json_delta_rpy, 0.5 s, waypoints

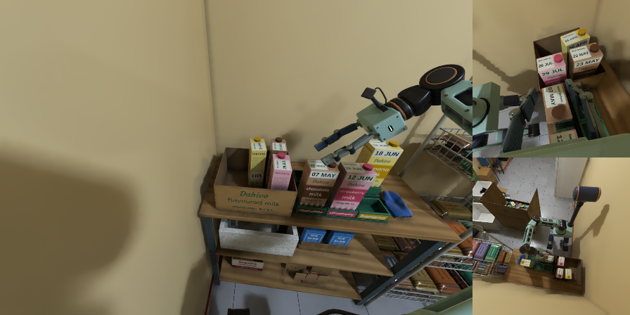R 461 -109 263, 4 71 -71, 100 -6 -1, 65. Base. Head 4 35. Camera 7 140 552, 81 5 -58, 6 -100 0

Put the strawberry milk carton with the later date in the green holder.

{"arm": {"position": {"x": 8.8, "y": 67.1, "z": -8.4}, "rotation": {"roll": -1.6, "pitch": 0.1, "yaw": -1.4}, "grip": 0.74}}
